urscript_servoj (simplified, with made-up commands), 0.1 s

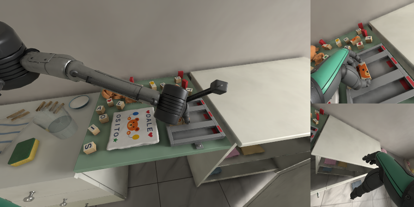R joints 75 129 -22 119 124 -77 10, 353 -408 312, 0 0 -100, 100 0 0, 96, tips 15 -12 123, 21 106 124, 4 106 125, -13 107 122, -28 104 102. L joints 125 33 -111 127 51 -76 131, 503 8 44, 16 -31 -94, -93 -36 -4, 33, tips 15 -14 124, 14 -78 125, 7 -45 63, -10 -42 56, -22 -41 51. Torso joints 128. Base. Head 15 28. Camera 213 23 375, 68 22 -70, 24 -97 -7
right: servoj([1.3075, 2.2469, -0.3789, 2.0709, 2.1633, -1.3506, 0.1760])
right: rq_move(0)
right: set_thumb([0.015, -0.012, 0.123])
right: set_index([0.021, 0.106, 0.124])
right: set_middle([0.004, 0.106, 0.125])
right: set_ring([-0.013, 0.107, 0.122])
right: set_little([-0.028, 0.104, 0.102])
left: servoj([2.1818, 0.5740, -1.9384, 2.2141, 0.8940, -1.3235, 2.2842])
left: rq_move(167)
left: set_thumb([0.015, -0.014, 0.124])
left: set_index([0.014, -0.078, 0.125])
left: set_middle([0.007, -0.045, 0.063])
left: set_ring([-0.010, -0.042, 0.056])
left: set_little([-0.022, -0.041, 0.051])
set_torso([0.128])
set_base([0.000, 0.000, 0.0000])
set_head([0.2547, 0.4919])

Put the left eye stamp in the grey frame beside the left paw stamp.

right: servoj([1.3083, 2.2468, -0.3871, 2.0768, 2.1598, -1.3452, 0.1769])
left: servoj([2.1756, 0.5690, -1.9618, 2.2122, 0.8736, -1.3105, 2.3009])
left: rq_move(206)
left: set_thumb([0.016, -0.028, 0.122])
left: set_index([0.016, -0.063, 0.123])
left: set_little([-0.021, -0.041, 0.051])
set_torso([0.130])
set_base([0.000, 0.000, -0.0002])
